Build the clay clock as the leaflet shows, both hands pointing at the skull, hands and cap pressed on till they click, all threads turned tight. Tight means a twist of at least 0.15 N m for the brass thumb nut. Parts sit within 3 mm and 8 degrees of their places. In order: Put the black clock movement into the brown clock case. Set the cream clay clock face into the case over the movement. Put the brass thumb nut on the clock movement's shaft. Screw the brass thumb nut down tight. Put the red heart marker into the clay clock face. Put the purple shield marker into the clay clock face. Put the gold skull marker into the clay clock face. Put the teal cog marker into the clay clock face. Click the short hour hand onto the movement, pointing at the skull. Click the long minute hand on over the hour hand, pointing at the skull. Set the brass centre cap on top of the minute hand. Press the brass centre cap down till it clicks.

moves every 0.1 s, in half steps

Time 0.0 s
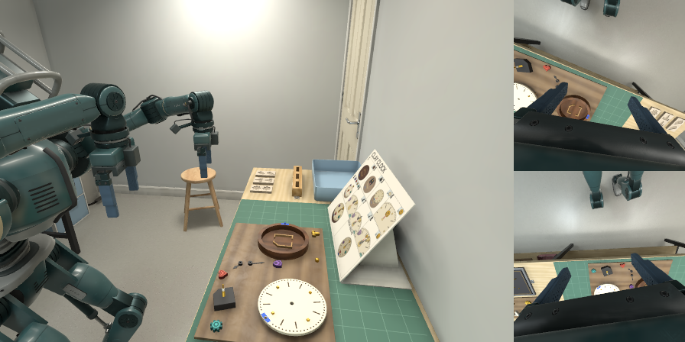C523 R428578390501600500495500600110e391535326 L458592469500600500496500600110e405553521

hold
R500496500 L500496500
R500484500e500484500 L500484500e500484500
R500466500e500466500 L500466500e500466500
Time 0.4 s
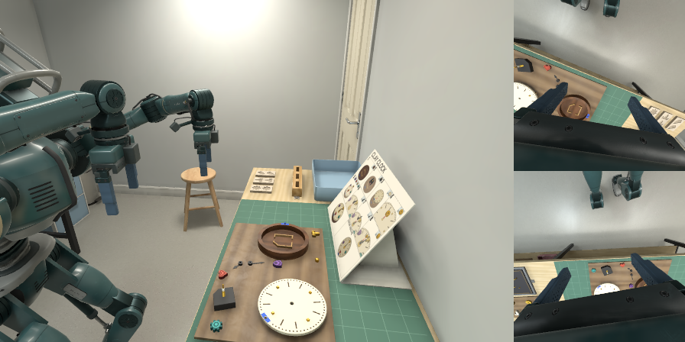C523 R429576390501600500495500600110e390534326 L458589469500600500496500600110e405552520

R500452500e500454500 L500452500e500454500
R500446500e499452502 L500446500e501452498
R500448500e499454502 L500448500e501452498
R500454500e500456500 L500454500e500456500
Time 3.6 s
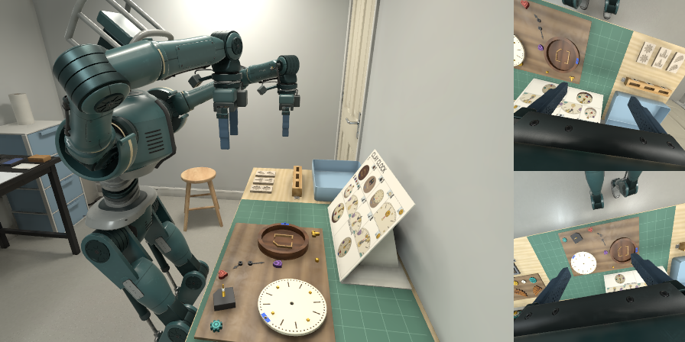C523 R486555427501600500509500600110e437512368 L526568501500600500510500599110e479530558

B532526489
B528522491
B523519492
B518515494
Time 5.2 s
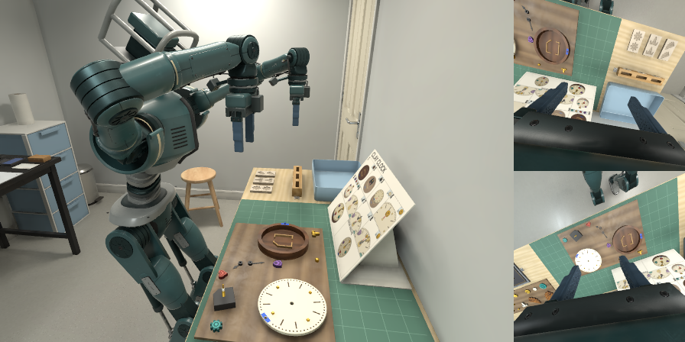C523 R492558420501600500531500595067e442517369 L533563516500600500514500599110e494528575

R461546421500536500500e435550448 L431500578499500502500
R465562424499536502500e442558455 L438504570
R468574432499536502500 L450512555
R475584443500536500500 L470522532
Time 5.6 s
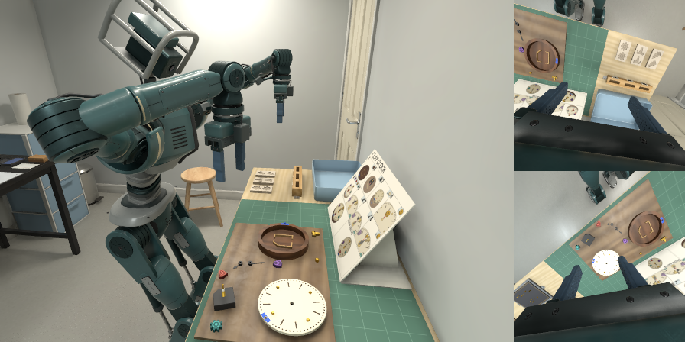C523 R485572405501600500555499584067e429529358 L521565530500600499514501599110e485531591

R478592452500536500500 L487528514
R482596460499538502500 L499522504
R486600468499538502500 L502512501
R488602475500536500500
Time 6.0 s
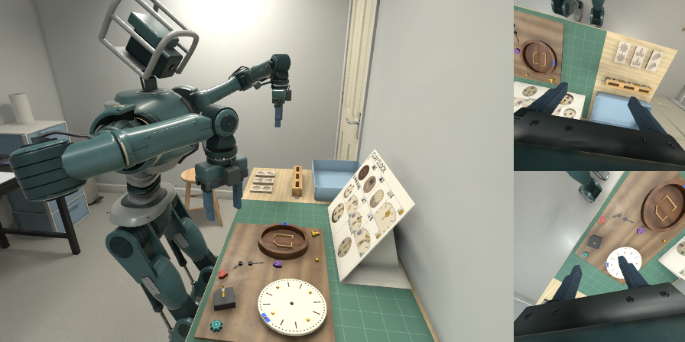C523 R481593397500600500576500565067e421543354 L520568531500600499514501599110e484534594

R490602480500536500500
R493602483500536500500
R496604486500536500500 L500500500
R497604490498536499500
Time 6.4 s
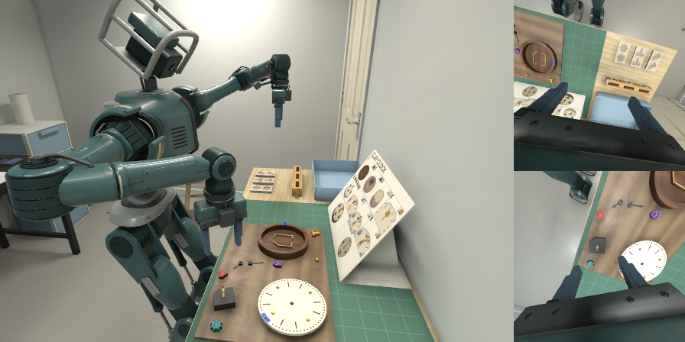C523 R480615393500600500590500543067e417551353 L520568531500600500514501599110e484534594

R496600492498536499500e507522498
R497588497500532500500e509522499 Le498494499
R501572498501526498500
R501554498501516498500
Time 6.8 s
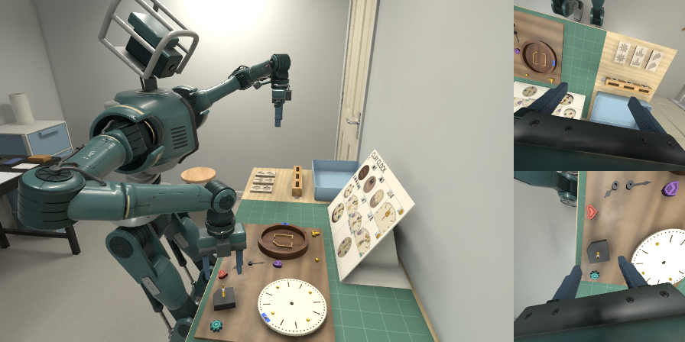C523 R479633392500600500597500523067e419555352 L520568530500600500514500599110e484533594

R500540500500508500500
R500522500
R500510500
hold
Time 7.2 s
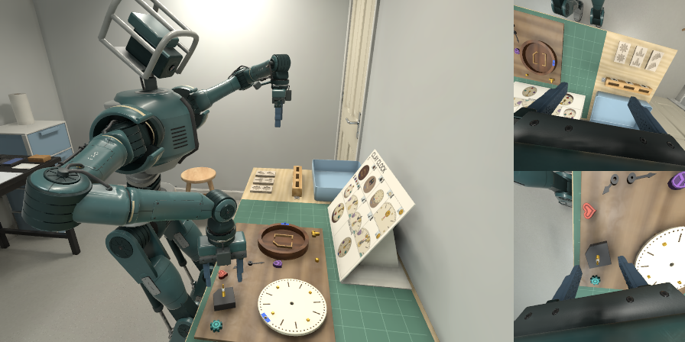C523 R479637392500600500598500521067e421556353 L520568531500600500514500599110e484533594

hold
hold
R500518500
R498540499
R497554497
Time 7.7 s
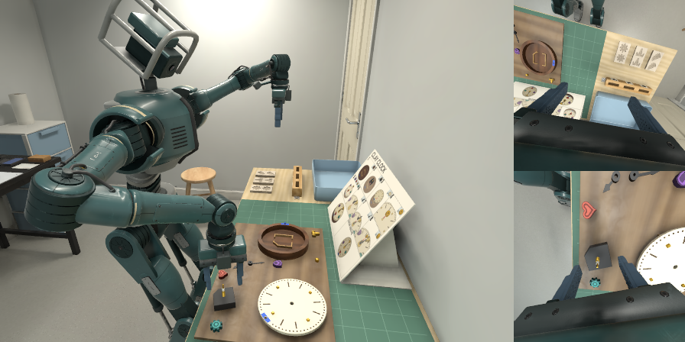C523 R479641392500600500598500521067e423556353 L520568531500600500514501599110e484533594

R497554497
R498542499
R498530499e504512501
hold
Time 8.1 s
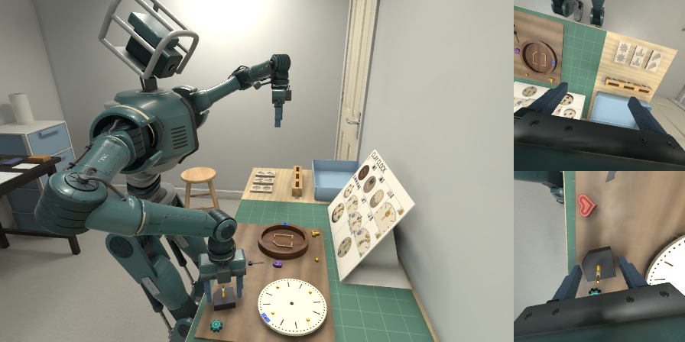C523 R479650392500600500598500521067e426558353 L520568531500600500514501599110e484533594

hold
hold
R500500500498500499479
hold
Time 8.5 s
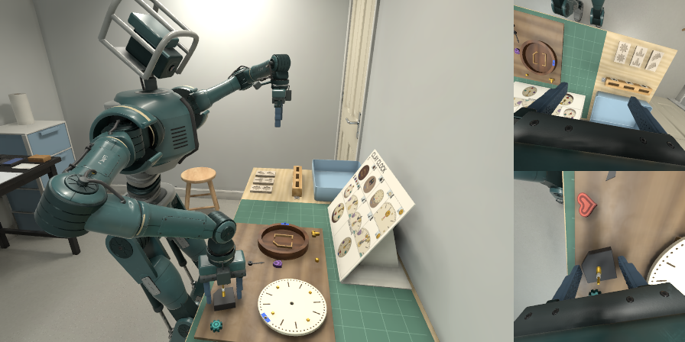C523 R479651392500600500598500521063e426559353 L520568531500600500514501599110e484533594

R500502500500500500500
hold
R500498500
R501480503500494500500
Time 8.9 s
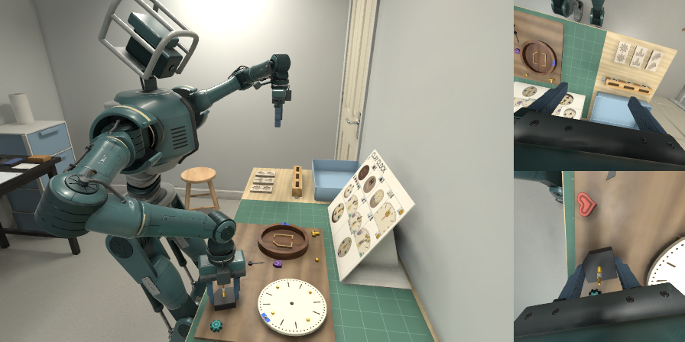C523 R479651392500600500598500521053e426559353 L520568531500600500514501599110e484533594

R504460506500486500490
R513444519500478500500
R524440534500470500500
R537450553500464500500
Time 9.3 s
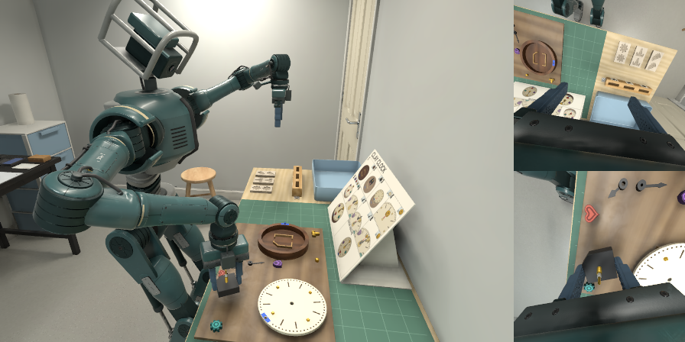C523 R480642395501600500595499532053e426557353 L520568531500600500514500599110e484533594

R544466564500464500500
R548482569500464500500
R552492571500462500500
R551498572500462500500e593488538
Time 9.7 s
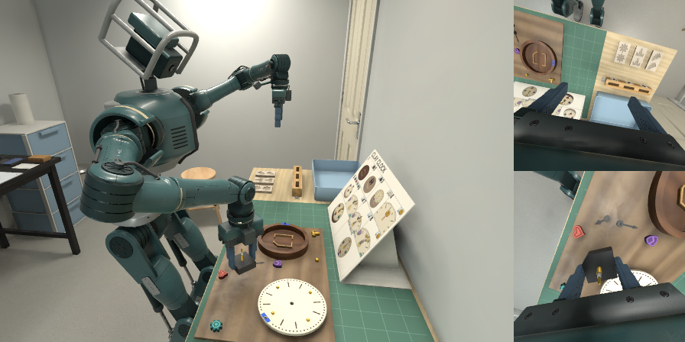C523 R491636410500600500580500560053e443555358 L520568531500600500514500599110e484533594

R551498572500464500500
R551500572500464500500
R549500572500464500500
R551498572500464500500
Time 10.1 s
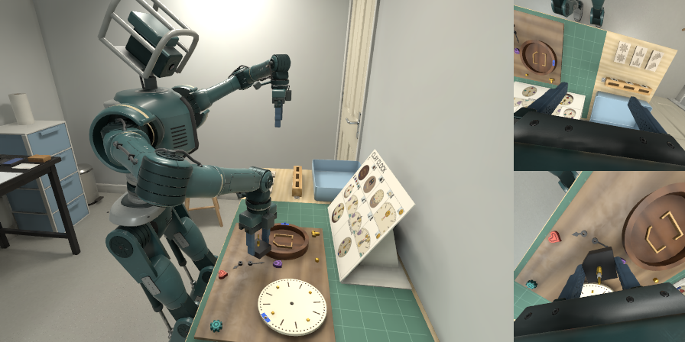C523 R501636424500600499564500577053e462554368 L520568531500600500514500599110e484533594

R551500572500464500500
R551500572501462498500
R552498571501462498500e558500566
R552498571500464500500e553502567
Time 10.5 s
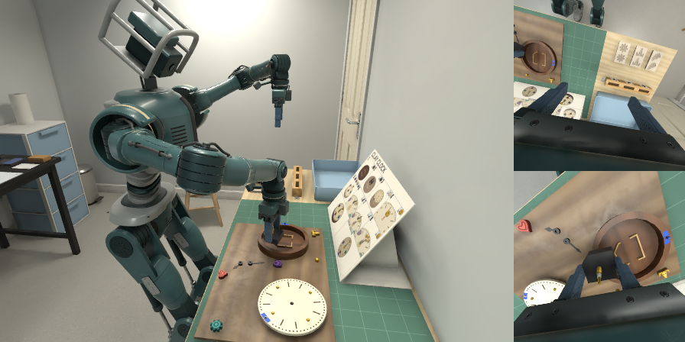C523 R513636441500600499537500593053e475555382 L520568531500600500514500599110e484533594

R550504570500466500500e546504569
R535524552503472499500
R521542531501480498500
R511544512500490500500
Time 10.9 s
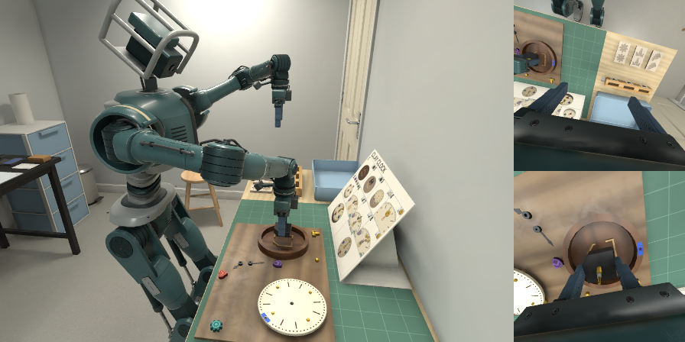C523 R521640453500600500518500598053e483558393 L520568531500600500514500599110e484533594

R503536503500496500500
R500520500
R501510498
R501502498
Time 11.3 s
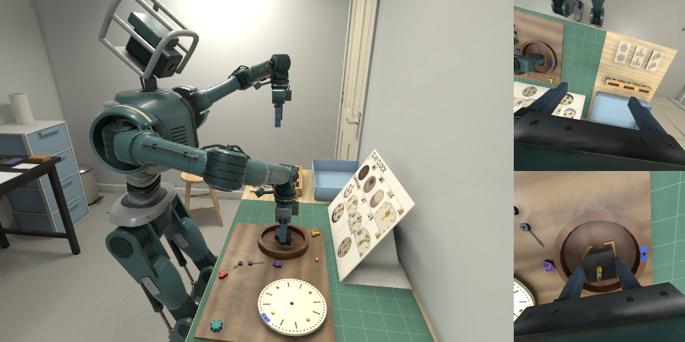C523 R521645453500600500516500599053e484561395 L520568531500600500514500599110e484533594

hold
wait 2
R499502502
R499506504
R499510504
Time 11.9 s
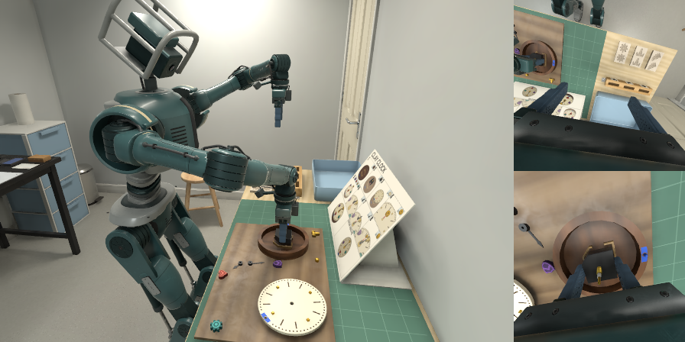C523 R521646453500600500516500599053e484561395 L520568531500600500514500599110e484533594

R499510502502498501500
R500512500
R500512500500500500500
R500512500
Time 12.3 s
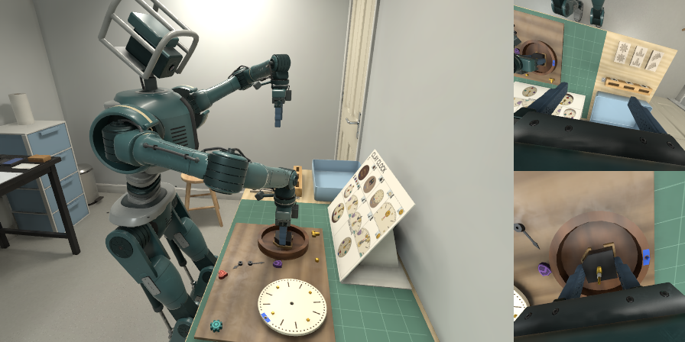C523 R521649454500600500515500599053e484563396 L520568531500600500514500599110e484533594

R500510500
R500508500
R500506500
R500500500
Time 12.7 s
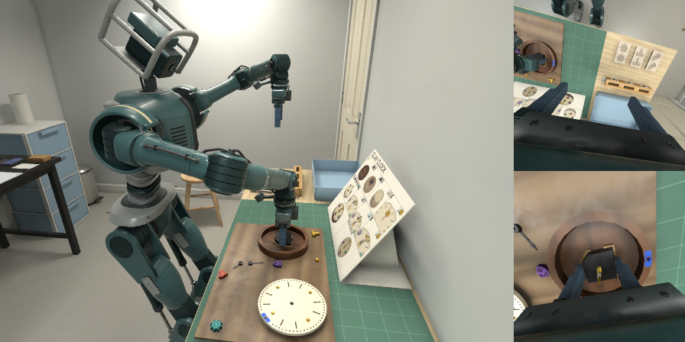C523 R521650454500600500515500599053e484563396 L520568531500600500514500599110e484533594

hold
hold
hold
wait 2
R500500500500500500510
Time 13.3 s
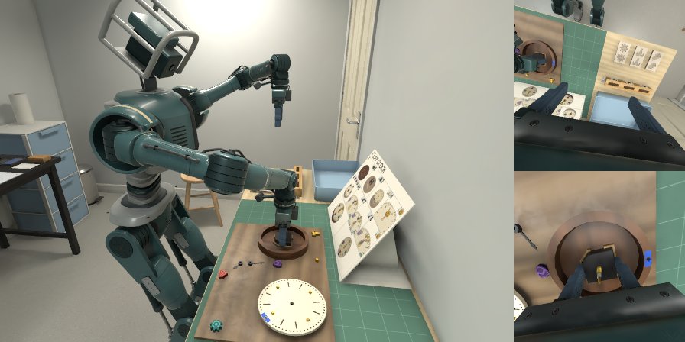C523 R521650454500600500515500599055e484563396 L520568531500600500514501599110e484533594

R500500500500500500509
hold
R500486500
R500464500
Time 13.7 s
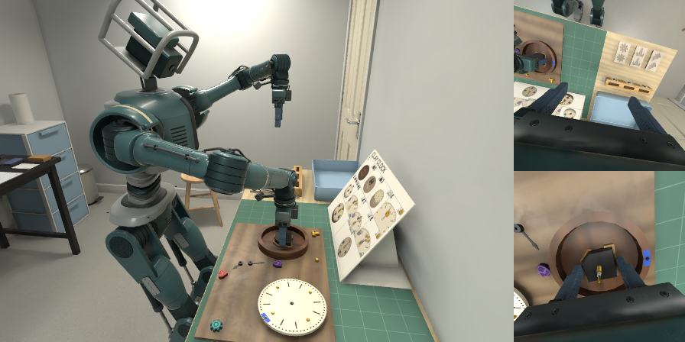C523 R521648454500600500515500599062e484563396 L520568531500600500514501599110e484533594

R500442494500504500500
R499428483500510500516
R501442454500520500500
R500470420499530502500
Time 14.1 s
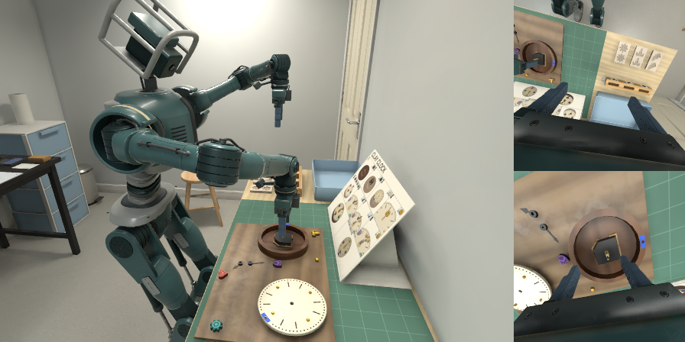C523 R521635447500600500525500597077e481556390 L520568531500600499514501599110e484533594

R499492396501536503500
R499500392500538500500
R499502392500538500500
R501500392500538500500e450494449
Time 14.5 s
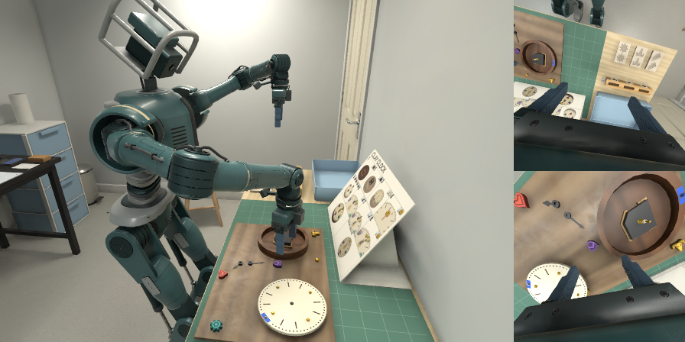C523 R521635424500600501551499586078e470555376 L520568531500600499514501599110e484533594

R503500393500538500500e454492457
R503500393500536500500
R501502392500536500500
R499502396500536500500
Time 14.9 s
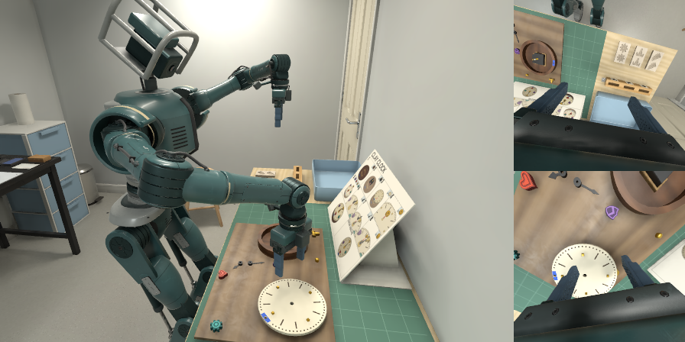C523 R522635401500600501573499569078e460555367 L520568531500600499514501599110e484533594

R500504407500532500500
R501510422500528500500
R502520450500520500500
R501526477498510499500
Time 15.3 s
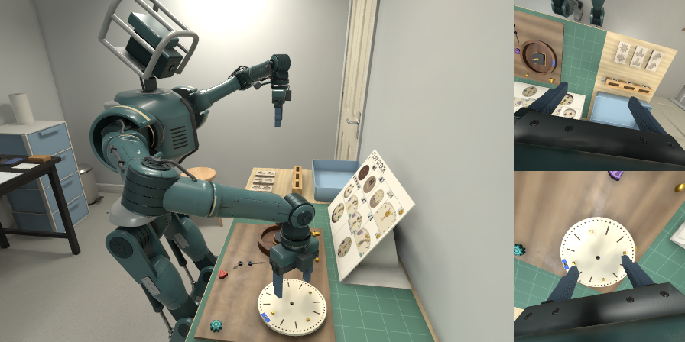C523 R522638387500600501584499555078e455556364 L520568530500600500514501599110e484533594

R500524494497504501500
R500514500
R502504501500500500500
hold
R500500500
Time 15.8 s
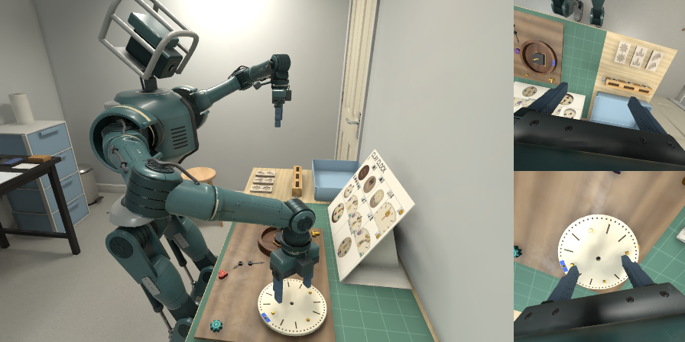C523 R522641386500600500584500554078e455558364 L520568531500600500514501599110e484533594

hold
hold
R500520500
R499538497
R499540497498500499500
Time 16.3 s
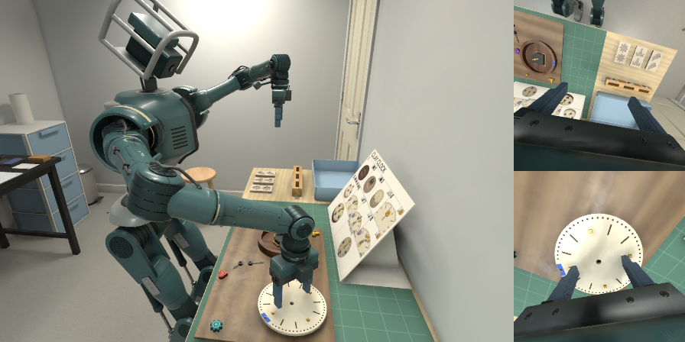C523 R522646386500600500584500554078e456560365 L520568531500600500514500599110e484533594

R501528498498500499518
R500516500
hold
hold
R500498500500502500500
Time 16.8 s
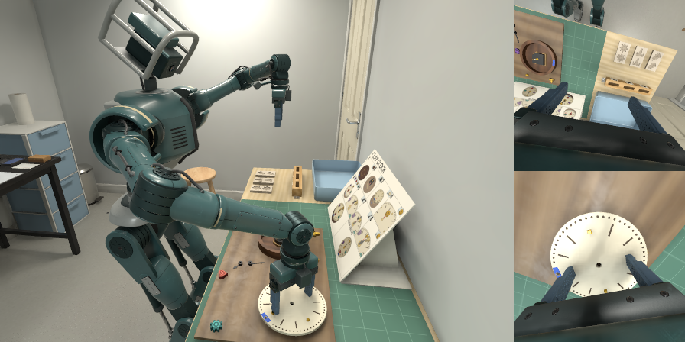C523 R522648386500600499584500554093e457561365 L520568531500600500514501599110e484533594

R499480502500512500500e495486496
R501458504500526500500e495476496
R502436520501548498500e494468494
R498428537500566500500
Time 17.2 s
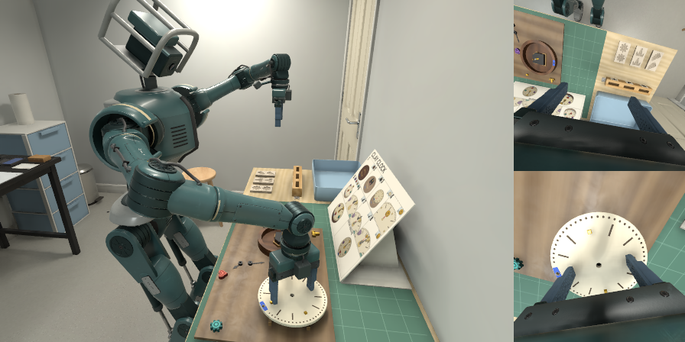C523 R522641388501600500593500537093e456557364 L520568530500600499514501599110e484532594

R498436563500580500500
R501446585500586500500
R500464599500590500500
R499478603500590500500
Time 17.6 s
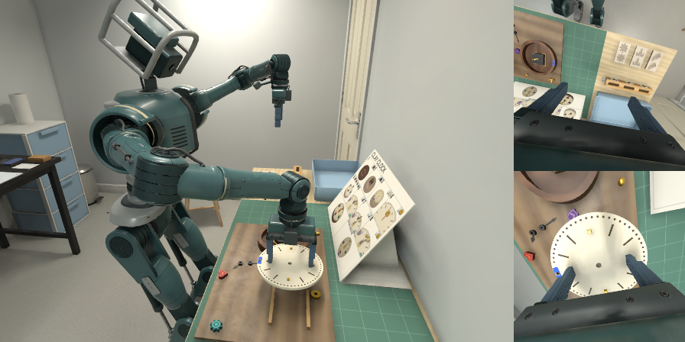C523 R522630404501600500597499476093e460552367 L520568531500600500514500599110e484533594

R498490605500590500500
R500496606500592500500e552492545
R499500608500592500500e554490552
R497500607500590500500
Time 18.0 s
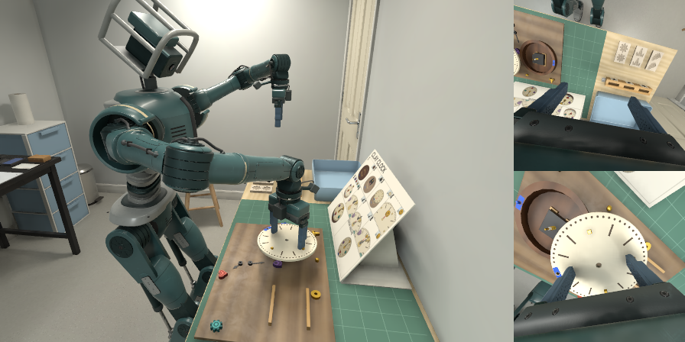C523 R521628427501600499562499421093e470551376 L520568530500600500514500599110e484533594

R498500605500590500500
R499498601500588500500
R500506587500576500500
R499512570501562498500
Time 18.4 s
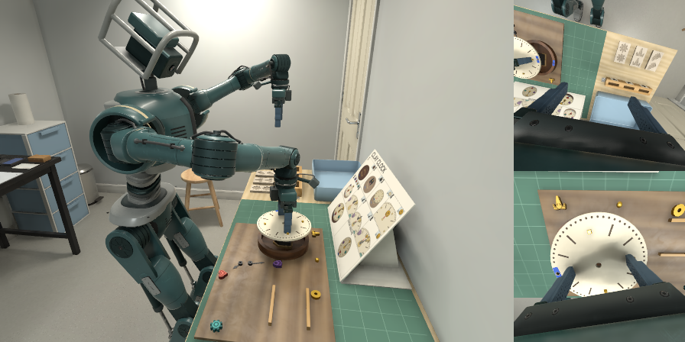C523 R521629448500600499505499400093e480551389 L520568531500600500514500599110e484533594

R501520540501542498500
R501524515500522500500
R499520502500508500500
R500510500500502500500
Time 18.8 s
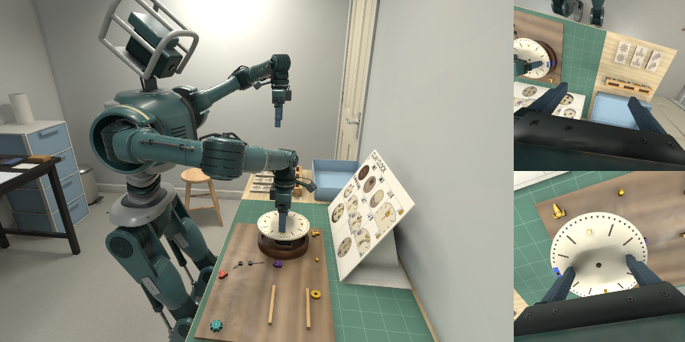C523 R521634454500600500484500401093e483554393 L520568530500600500514500599110e484533594

hold
hold
hold
R501500498
R501504498503500499500
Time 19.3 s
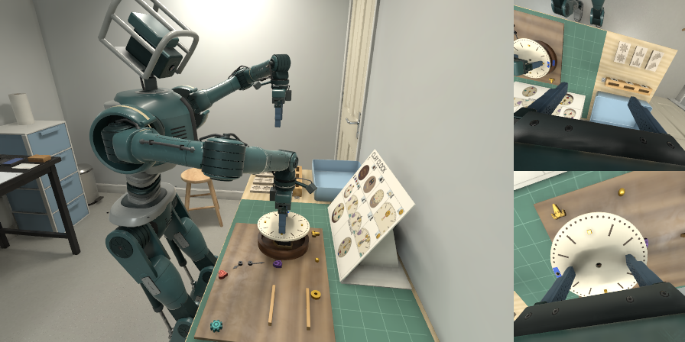C523 R521634453500600500484500401093e483554394 L520568531500600500514501599110e484533594

R501508498
R500508500
R502510501
R499510502
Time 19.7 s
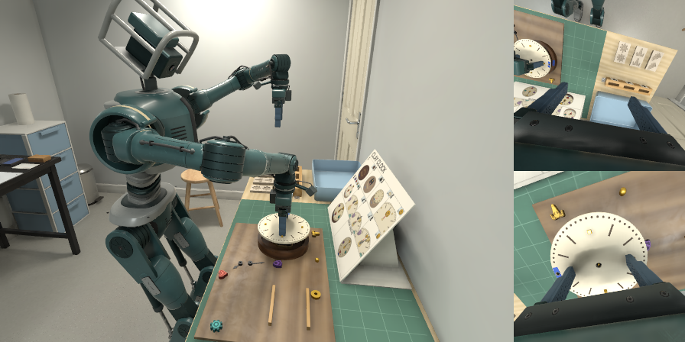C523 R521636453501600501484501401093e483555393 L520568531500600500514501599110e484533594

R500512500
R500510500
R500510500
R500510500
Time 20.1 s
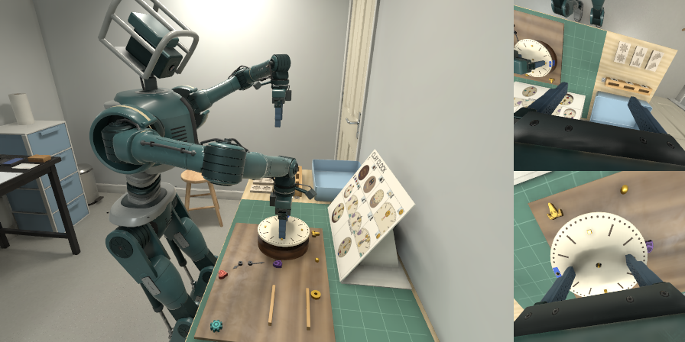C523 R521639453501600501484501401093e483557394 L520568531500600500514501599110e484533594

R500510500
R500510500
R500510500
R500510500
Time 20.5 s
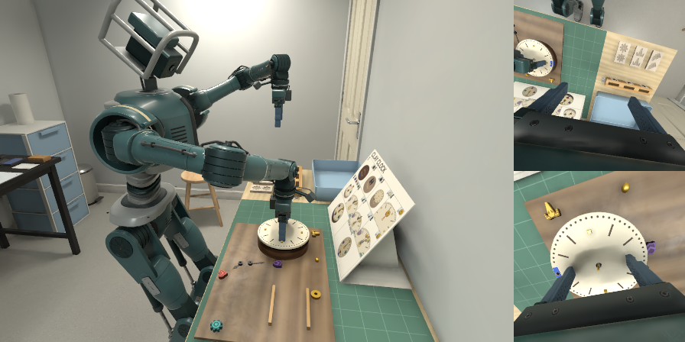C523 R521641453501600501484501401093e483558394 L520568531500600500514500599110e484533594

R500510500
R500510500
R500510500
R500510500
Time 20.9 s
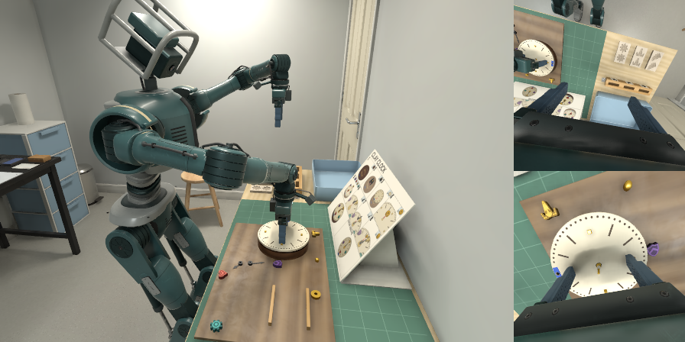C523 R521644453501600501484501401093e483560394 L520568531500600500514500599110e484533594

R500510500
R500510500
R500506500
R500500500
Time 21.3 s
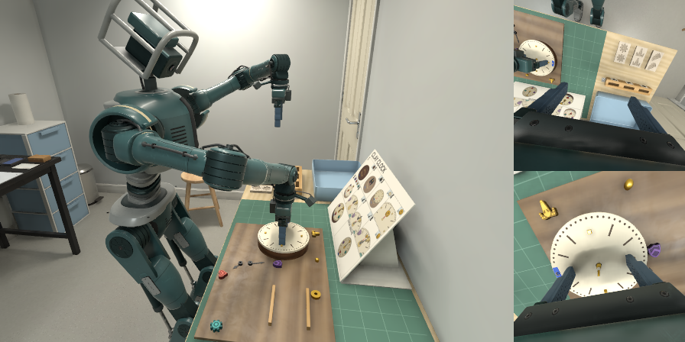C523 R521645453501600501484501401093e483560395 L520568531500600500514501599110e484533594

hold
hold
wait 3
R500500500500500500490
hold
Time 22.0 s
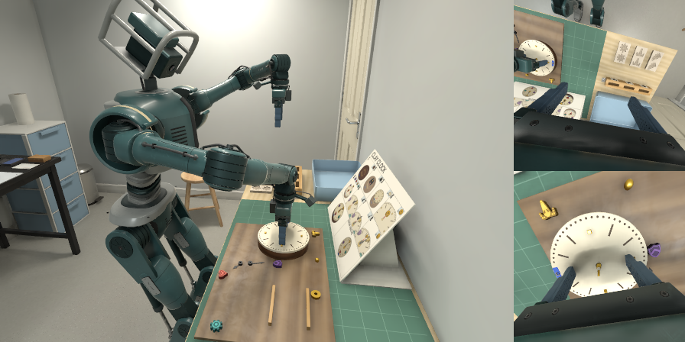C523 R521645453501600501484501401086e483560395 L520568531500600500514501599110e484533594

hold
hold
hold
R500488500
R500470500
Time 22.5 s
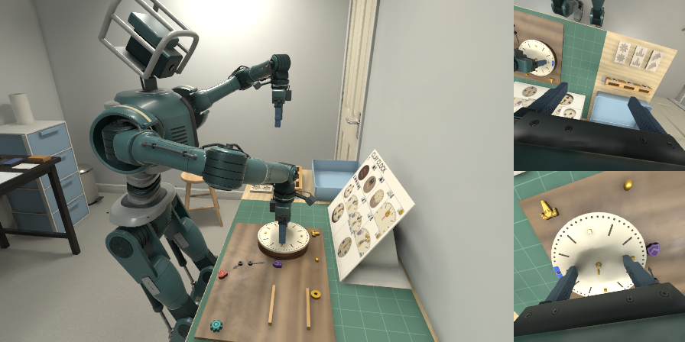C523 R521643453501600501484501401083e483560394 L520568531500600500514501599110e484533594

R502450494
R503438486500496500460
R511450462500494500460
R519476431500490500460
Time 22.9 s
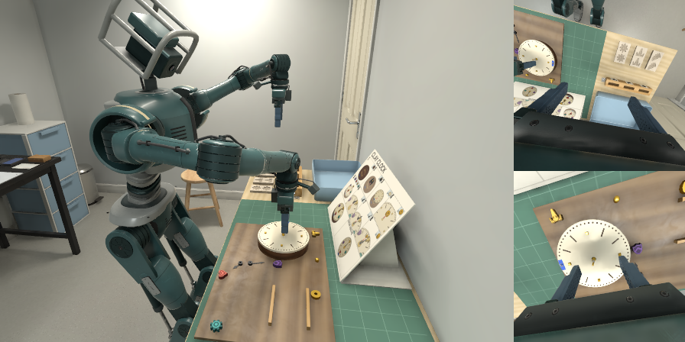C523 R523633448501600501487501401065e481554390 L520568531500600499514501599110e484533594

R527494410500488500468
R529498404500488500500
R530500405500488500500
R530500405500488500500
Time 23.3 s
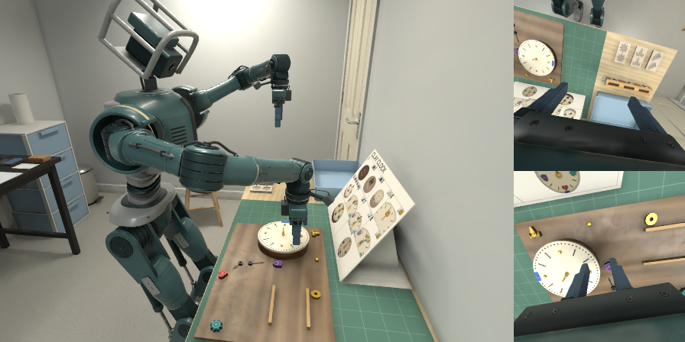C523 R528632430501600501495501400037e475555381 L520568531500600499514501599110e484533594

R529502404500488500500
R529502404500488500500e480500478
R529510409500488500500
R528518412500488500500
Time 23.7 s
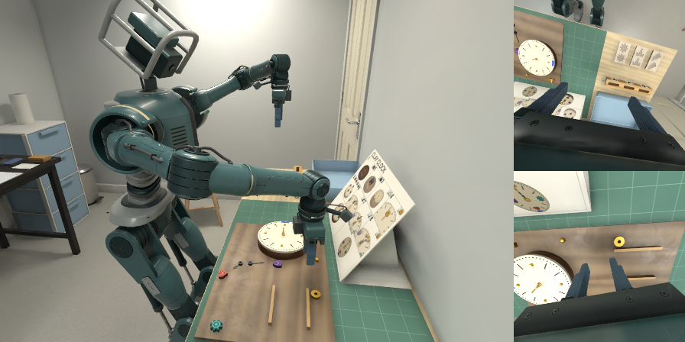C523 R535634407501600501505501400037e470555376 L520568531500600499514501599110e484533594

R521534431500488500500
R516546453498490499500
R508548477498494499500
R503538491
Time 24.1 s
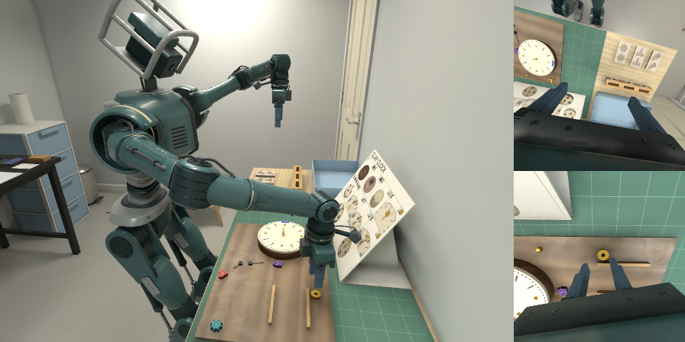C523 R538643398500600501511501401037e470561376 L520568531500600500514501599110e484533594

R501524498
R501512503
R501504503501498498500
hold
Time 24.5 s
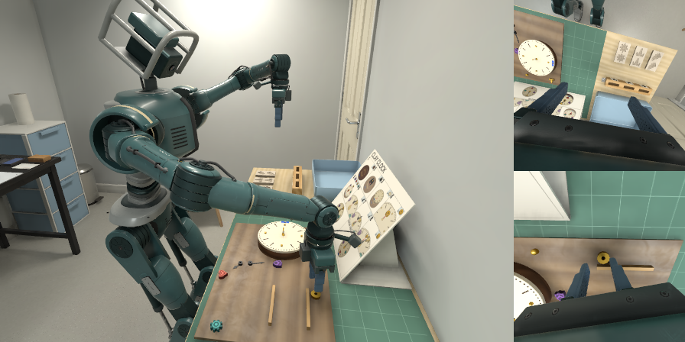C523 R538645398501600501512500401037e471562377 L520568531500600500514501599110e484533594

R498500499500500500500
R500500500
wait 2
R500500500500502500500
R501506498500516500500
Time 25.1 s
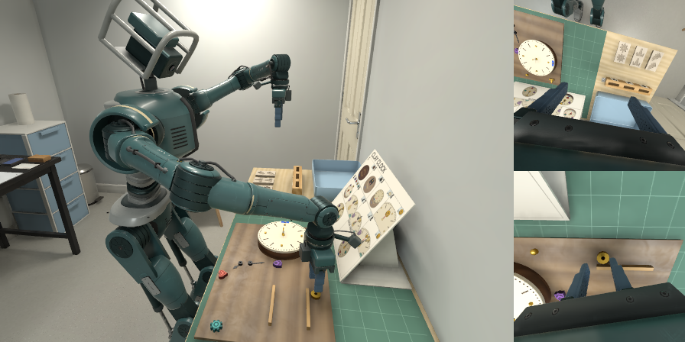C523 R538645398501600501511500401037e471562377 L520568531500600500514500599110e484533594

R502512494500530500500
R501514492500536500500
R500514494500536500500
R500516494499534502500
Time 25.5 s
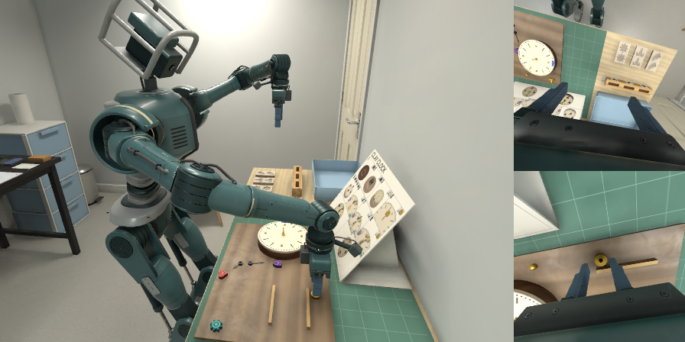C523 R538647397501600500491501400037e471564377 L520568531500600500514500599110e484533594

R502520494499528502500
R501524496498516499500
R500524500498506499480
R500516500
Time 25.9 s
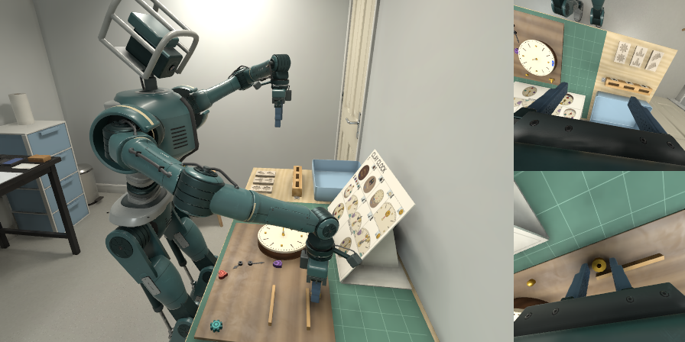C523 R538653396500600499474500403035e472566379 L520568531500600500514500599110e484533594

hold
hold
R500496500500498500500
R500480500500492500500
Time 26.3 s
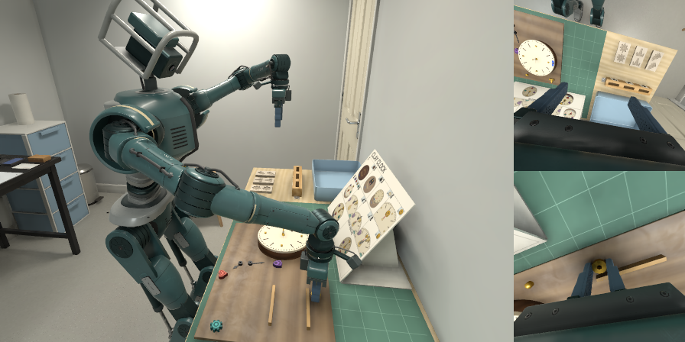C523 R538653396500600499474499403025e472567379 L520568531500600500514500599110e484533594

R499462502501482498490
R498448506500454500500
R496444511500424500500e497468490
R493446521500410500500
